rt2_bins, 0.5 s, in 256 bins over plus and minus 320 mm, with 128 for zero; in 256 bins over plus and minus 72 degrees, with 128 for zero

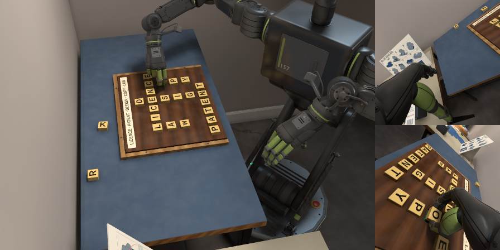R 252 -491 47, 0 0 -100, 62 78 0, 29, tips 15 24 124, 24 68 125, 6 68 125, -10 42 56, -22 42 51. L 402 141 221, 1 0 -100, -87 50 -1, 96, tips 15 12 123, 21 -106 124, 4 -106 125, -13 -107 122, -28 -104 102. Base. Camera 1100 395 1016, -53 -46 -71, -66 75 0

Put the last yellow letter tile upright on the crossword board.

0 127 127 127 128 128 129 217 128 128 128 128 128 128 128 128 128 128 128 128 128 128 128 128 128 128 128 128 128 0 128 128 128 128 128 128 128 128 128 128 128 128 128 128 128 128 128 128
